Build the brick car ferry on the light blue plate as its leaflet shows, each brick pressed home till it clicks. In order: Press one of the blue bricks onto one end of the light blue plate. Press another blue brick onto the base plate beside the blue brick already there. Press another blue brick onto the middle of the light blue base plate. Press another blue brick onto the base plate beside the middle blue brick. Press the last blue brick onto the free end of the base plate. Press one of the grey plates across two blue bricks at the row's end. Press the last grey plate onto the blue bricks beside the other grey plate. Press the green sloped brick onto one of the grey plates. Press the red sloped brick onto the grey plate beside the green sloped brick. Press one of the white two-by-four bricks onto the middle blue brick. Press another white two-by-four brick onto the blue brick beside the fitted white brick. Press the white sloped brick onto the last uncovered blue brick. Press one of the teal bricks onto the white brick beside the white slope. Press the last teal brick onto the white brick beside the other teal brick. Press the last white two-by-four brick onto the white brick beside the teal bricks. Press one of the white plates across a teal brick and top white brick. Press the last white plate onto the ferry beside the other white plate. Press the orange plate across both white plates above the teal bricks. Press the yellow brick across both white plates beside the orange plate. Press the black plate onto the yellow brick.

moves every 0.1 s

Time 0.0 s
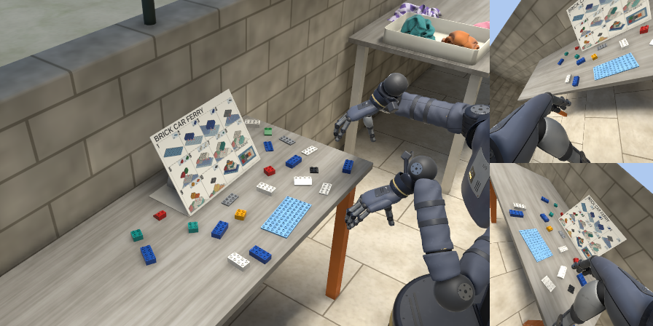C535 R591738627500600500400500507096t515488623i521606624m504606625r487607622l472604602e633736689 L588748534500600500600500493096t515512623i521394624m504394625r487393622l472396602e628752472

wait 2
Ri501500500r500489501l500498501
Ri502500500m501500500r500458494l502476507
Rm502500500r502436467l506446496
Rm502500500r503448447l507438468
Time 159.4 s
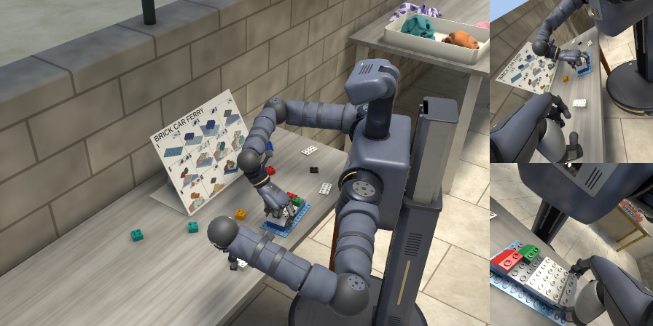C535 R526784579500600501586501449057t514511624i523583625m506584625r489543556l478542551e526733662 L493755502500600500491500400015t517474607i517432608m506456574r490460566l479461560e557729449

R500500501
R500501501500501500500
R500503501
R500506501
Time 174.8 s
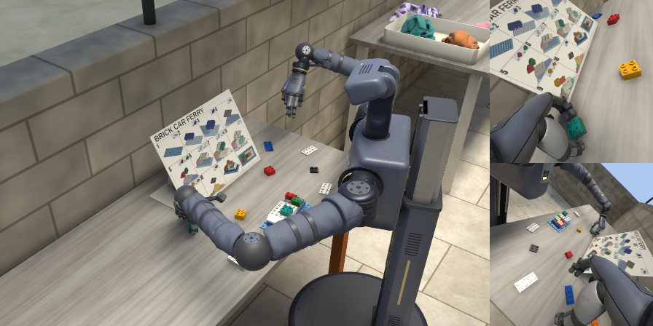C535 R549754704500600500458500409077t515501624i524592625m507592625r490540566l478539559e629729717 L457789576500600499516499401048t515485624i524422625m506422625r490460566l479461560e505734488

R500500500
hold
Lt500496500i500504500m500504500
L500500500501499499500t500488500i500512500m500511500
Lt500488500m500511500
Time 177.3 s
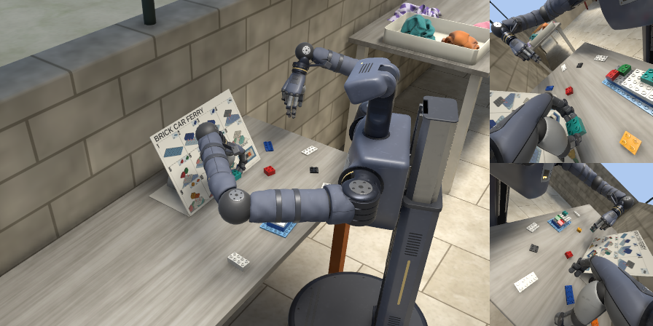C535 R549754705500600500458500409077t515501624i524592625m507592625r490540566l478539559e629728717 L491763613500600500434500425025t515472624i523432625m507432625r490458556l478458551e494726522

hold
hold
B500500502
B500500512
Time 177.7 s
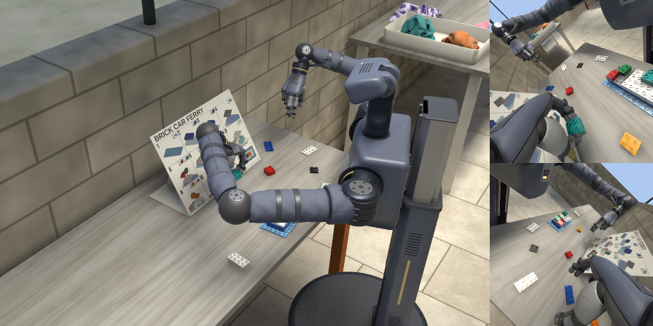C535 R548754704500600500458500409077t515501624i524592625m507592625r490540566l478539559e629728717 L491763613500600500434500425025t515472624i523432625m507432625r490458556l478458551e494726522

B500500529
L499500498 B500500544
R498499498 B500500551
L500500499501500500500 B500500547
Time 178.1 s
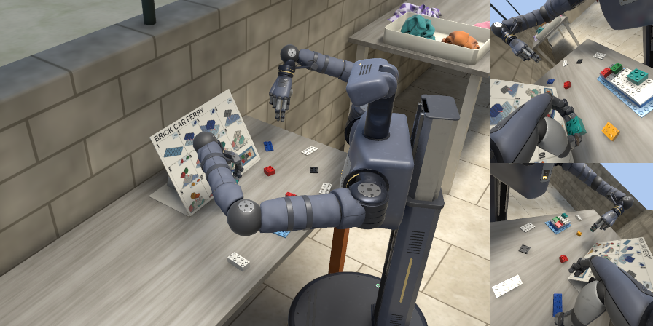C535 R534754696500600500469500405077t515501624i524592625m507592625r490540566l478539559e613728719 L488763598500600500443500417025t515472624i523432625m507432625r490458556l478458551e501726509

B500500534
B499500515
R502500502 L500499502 B491500502
B478500498
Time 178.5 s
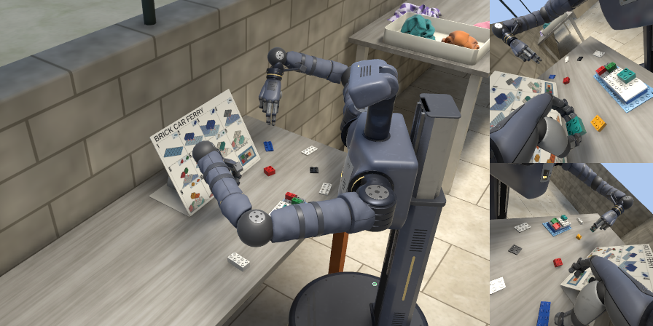C535 R527754691501600500475500403077t515501624i524592625m507592625r490540566l478539559e605728719 L488764591500600501449501414025t515472624i523432625m507432625r490458556l478458551e508726502

L503498500 B464500498
B452500499
B446500499
B446500500
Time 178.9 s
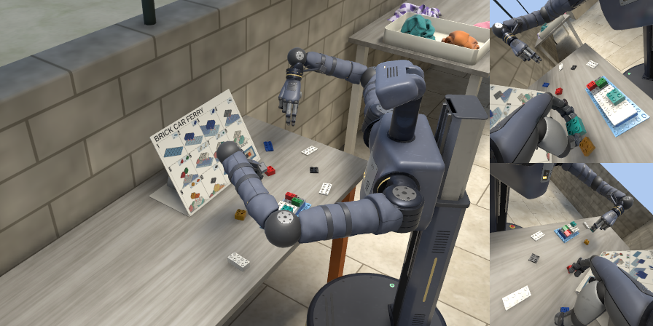C535 R545754690500600500475500403077t515501624i524592625m507592625r490540566l478539559e625728717 L505763590500600501449501414025t515472624i523432625m507432625r490458556l478458551e527726501

B451500500
B461500500
B474500500
hold
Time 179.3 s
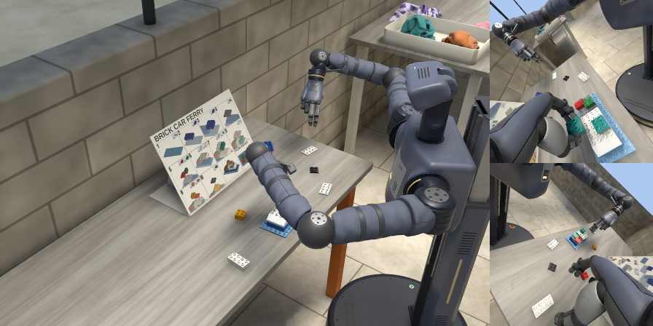C535 R566754689500600500474500403077t515501624i524592625m507592625r490540566l478539559e643728716 L526763588500600501449500414025t515472624i523432625m507432625r490458556l478458551e544726499

hold
hold
hold
hold
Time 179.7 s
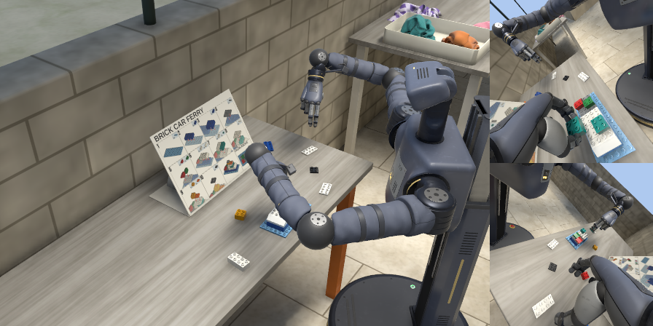C535 R565754689500600500474500403077t515501624i524592625m507592625r490540566l478539559e643728716 L525764588500600501449501414025t515472624i523432625m507432625r490458556l478458551e545726499

hold
hold
hold
hold
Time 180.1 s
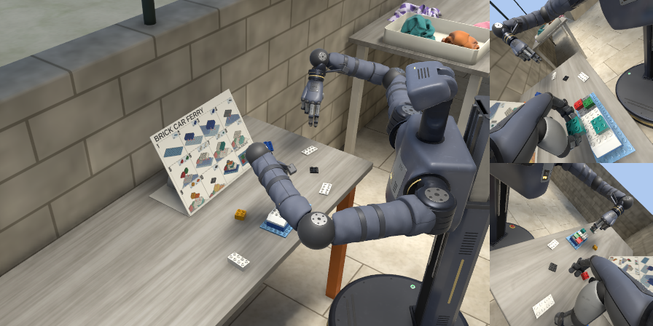C535 R566754689500600500474500403077t515501624i524592625m507592625r490540566l478539559e643728716 L525763588500600501449501414025t515472624i523432625m507432625r490458556l478458551e544726499

Li498522492m498523489r500499499
L500501500
L501509500
L501517500
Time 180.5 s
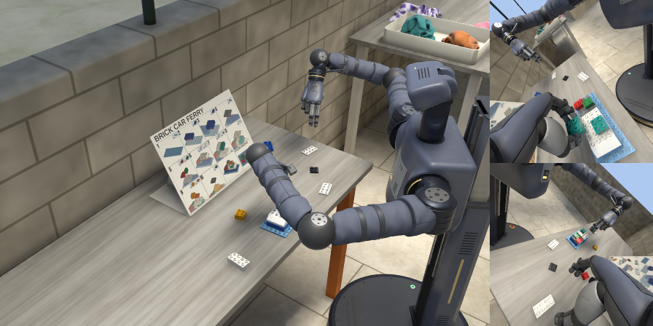C535 R566754689500600500474500403077t515501624i524592625m507592625r490540566l478539559e643728716 L526765588500600501449501414025t515472624i524432625m504433625r490457556l478458551e544727499

L501517499499501500500
L500513499m501522490
L500508500500500500500
hold
